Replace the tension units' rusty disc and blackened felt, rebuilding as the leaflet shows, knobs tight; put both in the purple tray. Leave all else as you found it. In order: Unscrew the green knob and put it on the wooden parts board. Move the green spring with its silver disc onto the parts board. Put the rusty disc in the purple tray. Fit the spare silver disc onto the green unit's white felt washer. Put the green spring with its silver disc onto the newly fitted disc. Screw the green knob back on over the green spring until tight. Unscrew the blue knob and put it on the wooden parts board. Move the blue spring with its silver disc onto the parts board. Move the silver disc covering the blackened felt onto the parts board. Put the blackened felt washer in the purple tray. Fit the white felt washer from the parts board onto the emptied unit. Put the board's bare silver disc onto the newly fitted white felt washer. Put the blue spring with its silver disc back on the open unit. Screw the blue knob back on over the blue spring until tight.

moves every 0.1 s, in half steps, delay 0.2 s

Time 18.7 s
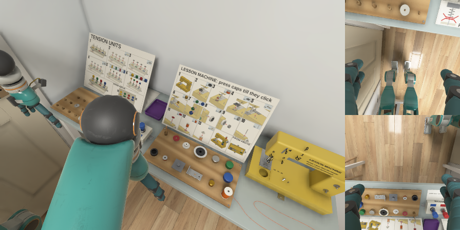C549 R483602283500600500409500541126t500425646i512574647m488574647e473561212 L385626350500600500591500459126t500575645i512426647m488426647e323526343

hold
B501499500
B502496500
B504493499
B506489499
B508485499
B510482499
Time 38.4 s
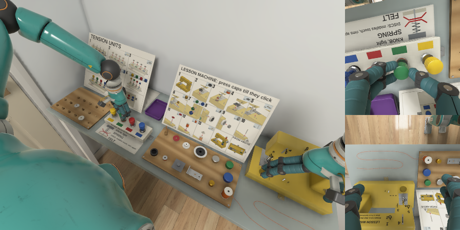C549 R586602284500600500411500545126t500425646i512574647m488574647e572560213 L451645375500600500427500568017t500518645i512484646m488484646e389544371

L500498500500490500500
L500498500500498500500t500492497i500506498m500505499
hold
Lt500494498i500505499m500504499
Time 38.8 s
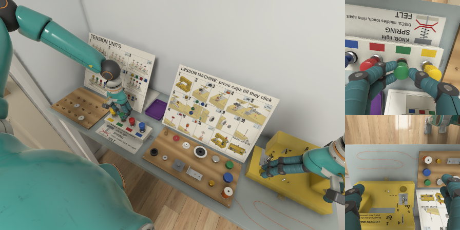C549 R586602284500600500411500545126t500425646i512574647m488574647e572560213 L450645375500600500410500544017t500517645i512484646m488484646e390542370

L502498501500502500500t500498499i500502499m500502499
L502500501500506500500t500501500i500499500m500500499
L500500500500516500500t500502500i500498500m500498500
L500500500500532500500t500502500i500497500m500497500
L500500500500564500500t500502500
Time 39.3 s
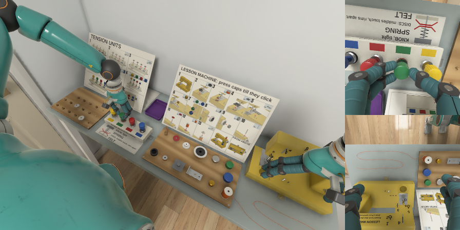C549 R586602284500600500411500545126t500425646i512574647m488574647e572560213 L451645375500600500411500545019t500519645i512483646m488483646e390542370

L500500500500590500500
L502500501500604500500i500499500m500499500
L502500501500608500500i500499500m500499500e491514506
L502500501500608500500t500501500i500499500m500499500
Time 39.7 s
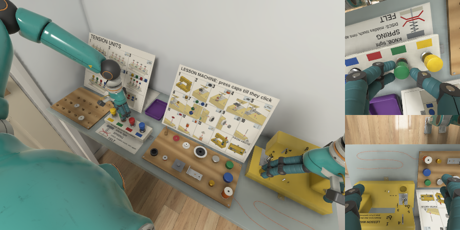C549 R586602284500600500411500545126t500425646i512574647m488574647e572560213 L451645375500600500439500579024t500521645i512480646m488480646e389545371

L500500500500608500500i500499500m500499500e494514505
L501500498500606500500i500499500
L501502498500606500500e492510504
L501502498500606500500
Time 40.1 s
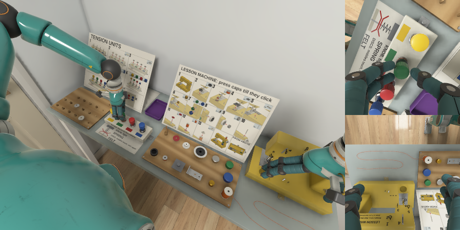C549 R586602284500600500411500545126t500425646i512574647m488574647e572560213 L451645376500600500515500599026t500522645i512479647m488479647e387548372

L501500498500606500500e495510504
L500498500500608500500
L500500500498608499500e493508503
L501502498498608499500
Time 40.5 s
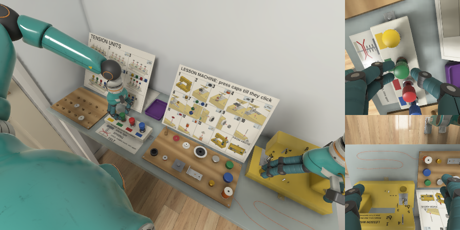C549 R586602284500600500411500545126t500425646i512574647m488574647e572560213 L451645375500600500581500559027t500522645i512479647m488479647e385550373

L501500498500606500500
L500500497500606500500e493508503
L498500499500608500500
L498500499500608500500
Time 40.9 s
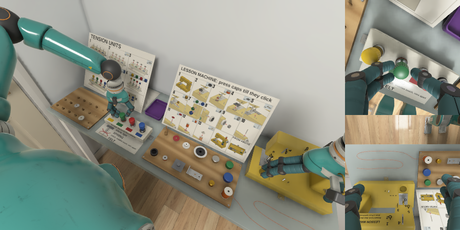C549 R586602284500600500411500545126t500425646i512574647m488574647e572560213 L451645375500600500598500483027t500522645i512479647m488479647e384553374

L498500499500608500500e494504501
L498500499498606499500
L500500500498606499500
L497500500500608500500e494506501
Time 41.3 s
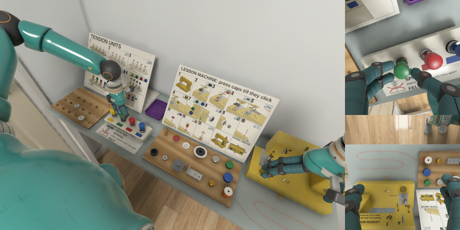C549 R586602284500600500411500545126t500425646i512574647m488574647e572560213 L451645375500600500555500417027t500522645i512479647m488479647e383555374

L497500500500608500500
L500500500500608500500
L500502500500608500500e495508504
L499500502498606499500
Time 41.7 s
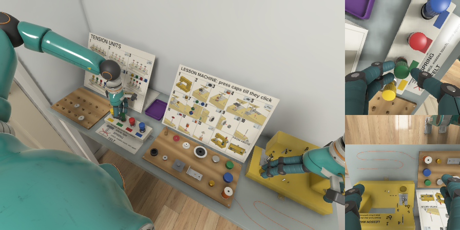C549 R586602284500600500411500545126t500425646i512574647m488574647e572560213 L451645375500600500479500402027t500522645i512479647m488479647e382556375

L499500502498602499500e494504501
L499500502500580500500
L500500500500554500500
L500500500500526500500
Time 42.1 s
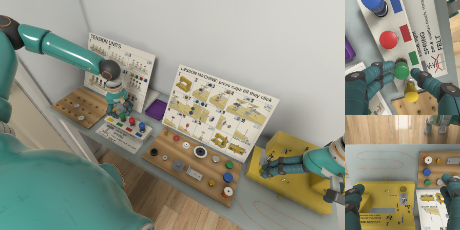C549 R586602284500600500411500545126t500425646i512574647m488574647e572560213 L451645375500600500416500446027t500522645i512479647m488479647e381558375

L500500500500508500500
hold
hold
L500500500500498500500t500496500i500505500m500505500
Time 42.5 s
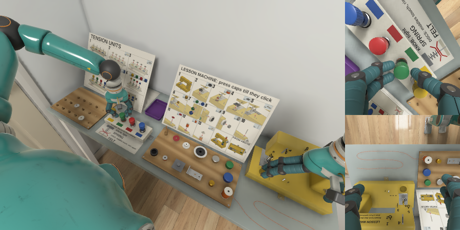C549 R586602284500600500411500545126t500425646i512574647m488574647e572560213 L451645375500600500405500469027t500522645i512479647m488479647e381559375

L500500500500494500500
L500500500500488500500t500496500i500505500m500505500
L500500500500482500500t500496500i500501500m500505500
L498500499500464500500t500498499i500503499m500502499
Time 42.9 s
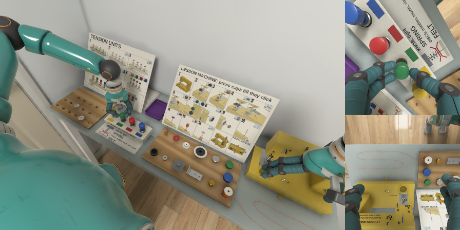C549 R586602284500600500411500545126t500425646i512574647m488574647e572560213 L451645375500600500406500466021t500519645i512482647m488482647e381559375

L500500497500442500500t500493498i500506498m500506498e503492500
L501500498500416500500t500489495i500510496m500509496
L501500498500400500500t500489495i500510496m500510496
L501500498500392500500t500488495i500511496m500511496e506492499
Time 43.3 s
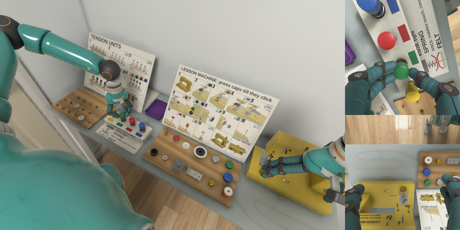C549 R586602284500600500411500545126t500425646i512574647m488574647e572560213 L451645375500600500423500437018t500518645i512483647m488483647e381558375

Re503508500 L501498498502390501500m500510497
L503498500502388501500t500489496
L502498501500388500500e507492497
L500498500500388500500
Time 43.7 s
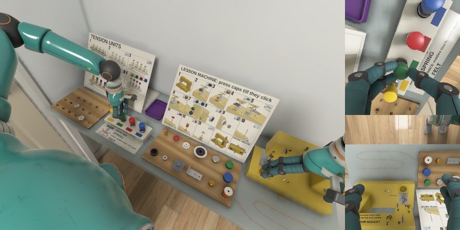C549 R586602284500600500411500545126t500425646i512574647m488574647e572561213 L451645375500600500493500400016t500517644i512483646m488484646e382556375

L500498500500388500500e505488496
L502498501500390500500
L502498501500388500500
L500498500500388500500e508486496
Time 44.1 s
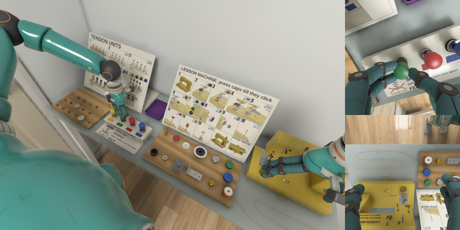C549 R586602284500600500411500545126t500425646i512574647m488574647e573561213 L451645375500600500568500427016t500517645i512484646m488484646e383555374

L500498500500390500500
L500498500500390500500
L499498502500390500500e505490496
L499498502500388500500
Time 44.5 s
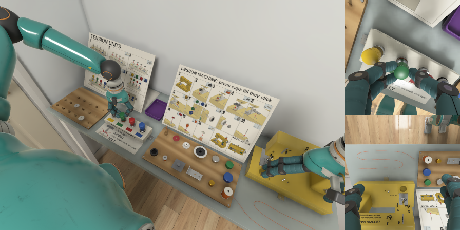C549 R586602284500600500411500545126t500425646i512574647m488574647e572561213 L451645375500600500600500502017t500518645i512484646m488484646e384552374

L500498500499388502500
L500498500499390502500e508486496
L499498502500388500500
L499498502500388500500
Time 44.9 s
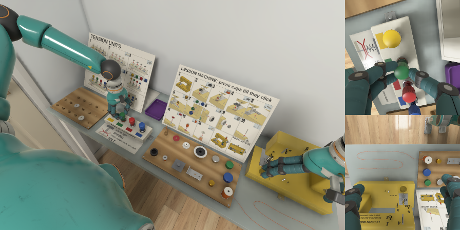C549 R586602284500600500411500545126t500425646i512574647m488574647e573561213 L451645375500600500566500575016t500518645i512484646m488485646e385551373

L497498500500388500500e510482493
L498498499502388501500
L498498499500388500500
L498498499500388500500
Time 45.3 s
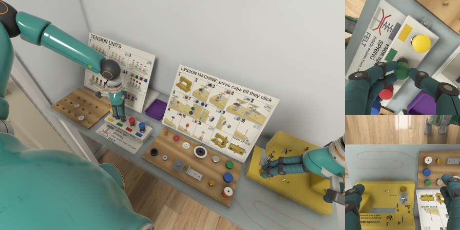C549 R586602284500600500411500545126t500425646i512574647m488574647e573561213 L451645376500600500489500599016t500518645i512484646m488485647e387547372

L498498499500394500500e510484493
L498498499499414502500
L500498500500436500500
L500498500500466500500
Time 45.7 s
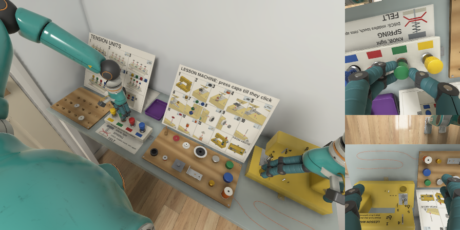C549 R586602284500600500411500545126t500425646i512574647m488574647e573561213 L451645375500600500421500562016t500518645i512484646m488485646e389544371

hold
hold
hold
Lt500488495i500509497
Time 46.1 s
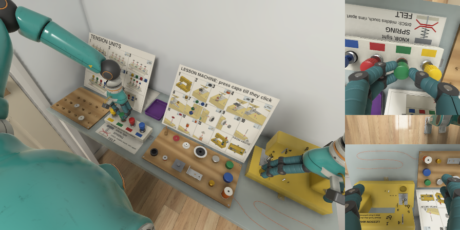C549 R586602284500600500411500545126t500425646i512574647m488574647e573561213 L451645375500600500410500544017t500518645i512484646m488485646e390543370

hold
L500496500
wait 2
L500498500500502500500t500491497i500507498m500507497
L500498500500506500500t500497499i500502499m500502499
L500496500500516500500t500501500i500499500m500499500
L500498500500530500500t500502500i500498500m500498500
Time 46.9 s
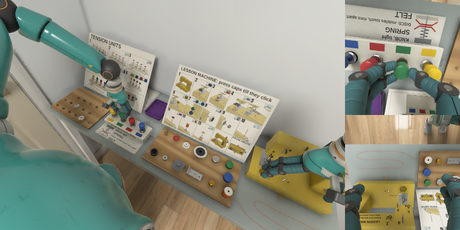C549 R586602284500600500411500545126t500425646i512574647m488574647e573561213 L451645375500600500411500545017t500518645i512483646m488484647e390543370

L500498500500562500500t500503500i500497500m500497500
L500498500500592500500e492510504
L500500500500606500500
L500502500500606500500
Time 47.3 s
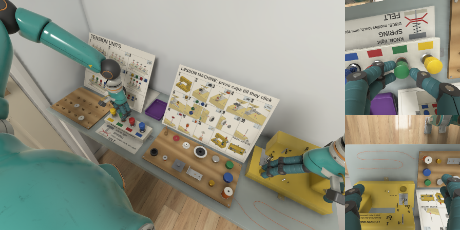C549 R586602284500600500411500545126t500425646i512574647m488574647e573561213 L451645376500600500432500573023t500521645i512480647m488481647e389544371

L500502500500606500500m500498500e491514506
L503500500498606499500i500499500
L503500500500608500500t500501500e495508504
L500500500500608500500
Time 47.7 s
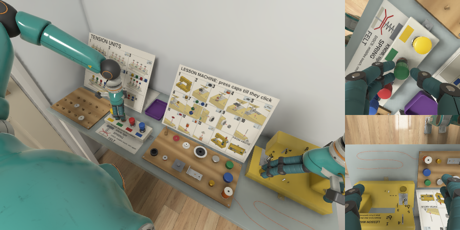C549 R586602284500600500411500545126t500425646i512574647m488574647e573561213 L451645376500600500504500600025t500522645i512479647m488480647e387547372

L501498498500608500500
L501500498500606500500
L500500500500606500500e493508503
L500500500500608500500
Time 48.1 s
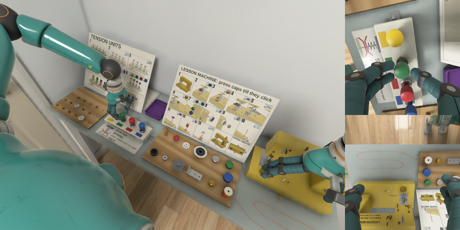C549 R586602284500600500411500545126t500425646i512574647m488574647e573561213 L451645375500600500568500573027t500522645i512479647m488479647e385550373

L501500498500608500500e498510503
L500500497498608499500
L500502497498606499500e496508502
L498502499500606500500
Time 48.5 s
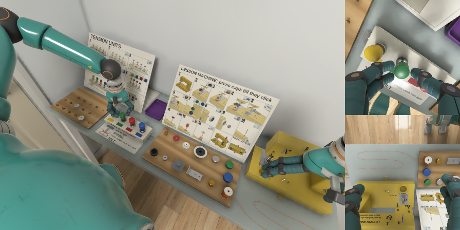C549 R586602284500600500411500545126t500425646i512574647m488574647e573561213 L451645375500600500600500492027t500522645i512479647m488479647e384552374

L500498500501606498500
L498498499500608500500e494504501
L498500499500608500500
L500500500500606500500
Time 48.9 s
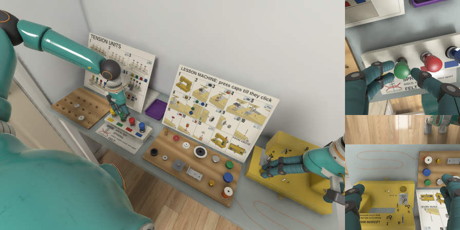C549 R586602284500600500411500545126t500425646i512574647m488574647e573561213 L451645375500600500564500423027t500522645i512479647m488479647e383555374

L498502499500606500500e496510502
L498500499500608500500
L499500502498608499500
L499500502498606499500e494506501
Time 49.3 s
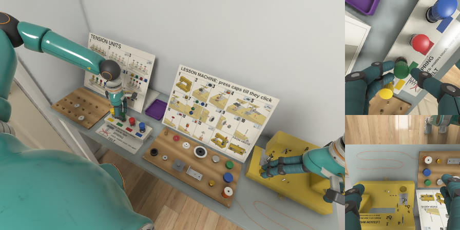C549 R586602284500600500411500545126t500425646i512574647m488574647e573561213 L451645375500600500489500401027t500522645i512479647m488479647e382556375

L497500500500606500500
L500500500500602500500
L499502502500580500500e499504502
L499500502500554500500
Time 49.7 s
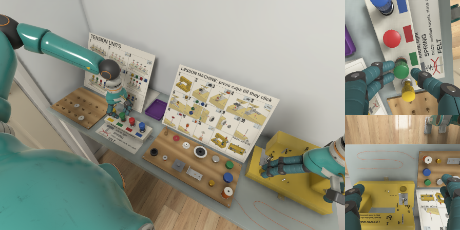C549 R586602284500600500411500545126t500425646i512574647m488574647e572561213 L451645375500600500421500439027t500522645i512479647m488479647e381558375

L500498500500528500500
hold
hold
hold
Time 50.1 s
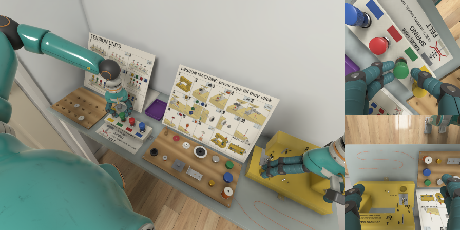C549 R586602284500600500411500545126t500425646i512574647m488574647e573561213 L450645375500600500405500469027t500522645i512479647m488479647e380559375

hold
hold
L500502500
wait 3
L500500500500498500500t500496500i500505500m500506500
L500500500500496500500
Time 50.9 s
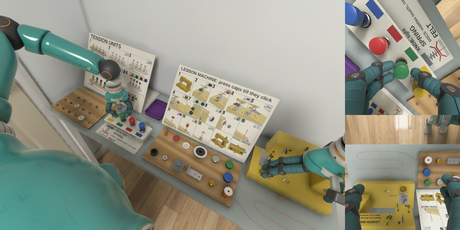C549 R586602284500600500411500545126t500425646i512574647m488574647e573561213 L450645375500600500405500469027t500522645i512479647m488479647e381559375

L500500500500490500500t500496500i500505500m500506500
L500500500500480500500t500496500i500501499m500501499
L500500497500462500500t500498500i500503499m500503499
L500500497500442500500t500494498i500506498m500507498
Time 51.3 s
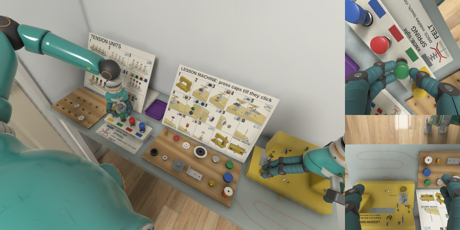C549 R586602284500600500411500545126t500425646i512574647m488574647e573561213 L451645375500600500407500464020t500519645i512482647m488483647e381559375

L501500498500418500500t500489495i500510497m500511496e503492500
L501500498500398500500t500488495i500510497m500512496
L501500498500390500500t500488495i500510497m500512496e506490499
L500500500500390500500
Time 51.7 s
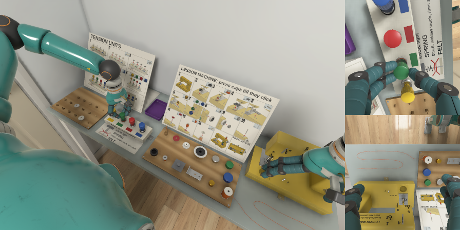C549 R586602284500600500411500545126t500425646i512574647m488574647e573561213 L451645375500600500436500423017t500517645i512483646m488483647e381558375

L500500500500390500500e506490499
L500500500499388502500
Re499498502 L500500500499388502500e508488499
L500500500500388500500
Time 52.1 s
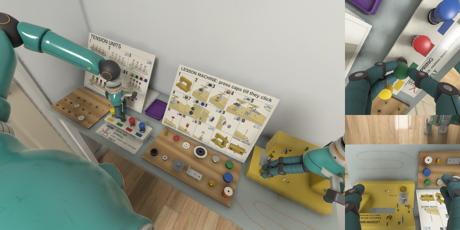C549 R586602284500600500411500545126t500425646i512574647m488574647e572561213 L451645375500600500513500401017t500517645i512484647m488484647e382556375

L500498500502390501500
L500498500500388500500e505488496
L502500501500388500500
L500500500500390500500
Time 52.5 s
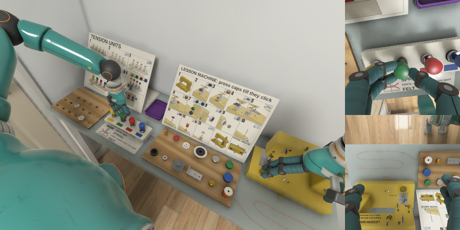C549 R586602284500600500411500545126t500425646i512574647m488574647e572560213 L451645375500600500582500443017t500518645i512484646m488484647e383554374

L499498502500390500500e505490496
L499498502500388500500
L500500500499388502500e505486496
L500500500500390500500
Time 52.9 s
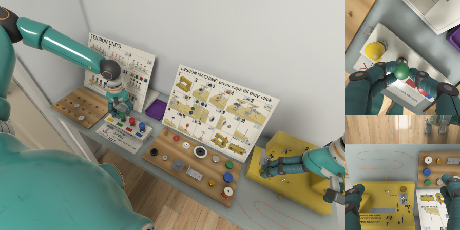C549 R586602284500600500411500545126t500425646i512574647m488574647e572560213 L451645375500600500598500522017t500518645i512484646m488485647e384552374

L499500502500390500500
L499498502500388500500e506486495
L499498502499388502500
L498498499500388500500
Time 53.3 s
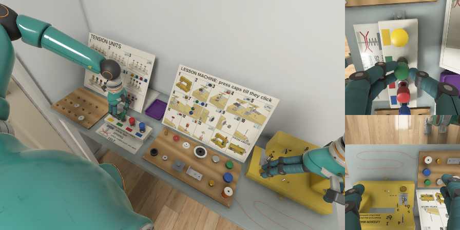C549 R586602284500600500411500545126t500425646i512574647m488574647e572560213 L451645376500600500550500587017t500518645i512484646m488485647e385550373

L498500499500388500500e507482493
L498500499500390500500
L498498499500390500500
L498498499500392500500
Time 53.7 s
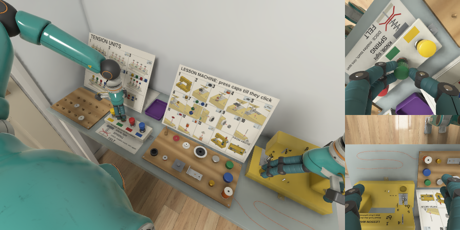C549 R586602284500600500411500545126t500425646i512574647m488574647e572561213 L451645376500600500469500595017t500518645i512484646m488484647e387547372

L498500499500412500500
L500498500500438500500e509486494
L500498500499466502500
hold
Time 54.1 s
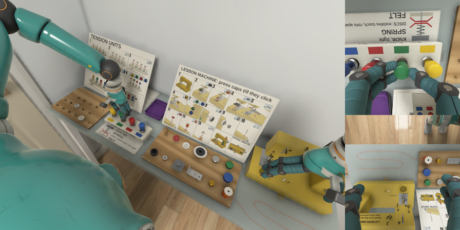C549 R586602284500600500411500545126t500425646i512574647m488574647e572561213 L451645375500600500414500552017t500518645i512484646m488484647e388544371

hold
hold
hold
L500500500501502498500t500490496i500507497m500508497
L500500500501506498500t500497499i500502499m500503499
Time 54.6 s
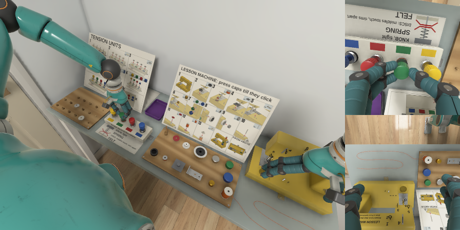C549 R586602284500600500411500545126t500425646i512574647m488574647e572560213 L451645375500600500410500543017t500518645i512484647m488484647e390543370

L500498500500516500500t500501500i500499500m500499500
L500500500499532502500t500502500i500498500m500498500
L500500500500562500500t500503500i500497500m500497500
L500500500500592500500t500503500m500497500
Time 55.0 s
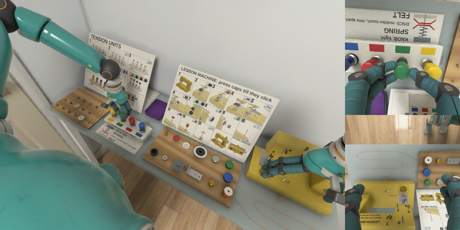C549 R586602284500600500411500545126t500425646i512574647m488574647e572560213 L451645375500600500414500551020t500519645i512482647m488483647e389543370

L500500500500604500500i500498500e492510504
L502500501500606500500t500501500i500498500m500497500
L502500501500608500500
L502500501500608500500
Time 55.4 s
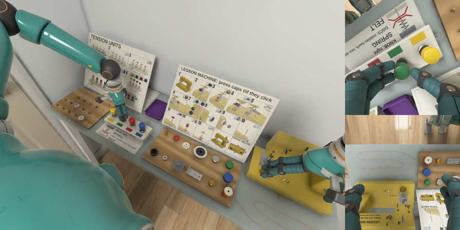C549 R586602284500600500411500545126t500425646i512574647m488574647e572561213 L451645376500600500465500594025t500522645i512480647m488480647e388546371

L502500501500608500500e492510504
L501500498500608500500
L501500498500608500500
L501500498498606499500e498510503
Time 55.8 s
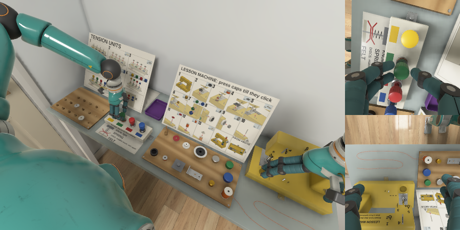C549 R586602284500600500411500545126t500425646i512574647m488574647e572561213 L451645376500600500543500590027t500522645i512479647m488478647e386549373

L501500498498606499500
L501500498501608498500
L498502499500608500500e495512504
L498500499500608500500
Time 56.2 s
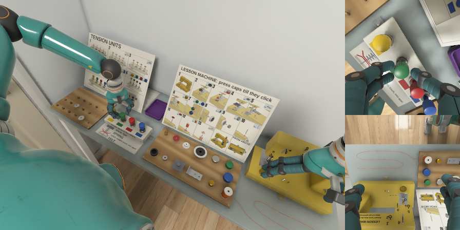C549 R586602284500600500411500545126t500425646i512574647m488574647e572560213 L451645375500600500595500532027t500522645i512479647m488478647e385551373

L501500498500606500500e496506502
L500500497500606500500
L498500499500608500500
L498500499498608499500e496510502
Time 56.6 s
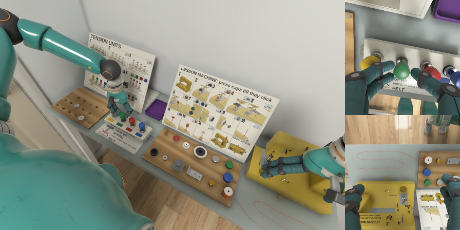C549 R586602284500600500411500545126t500425646i512574647m488574647e572560213 L451645375500600500589500454027t500522645i512479647m488478647e384554374

L498500499498606499500
L500500500501606498500e493502500
L498500499500606500500
L498500499500608500500
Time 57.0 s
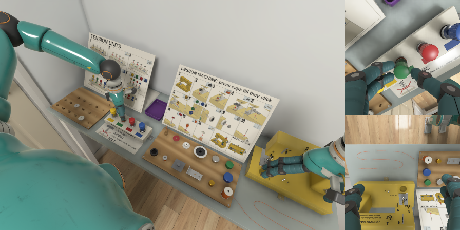C549 R586602284500600500411500545126t500425646i512574647m488574647e572560213 L451645375500600500528500404027t500522645i512479647m488478647e382556375

L497500500500608500500
L499500502500608500500e496506502
L499500502500608500500
L499500502500602500500e497502500
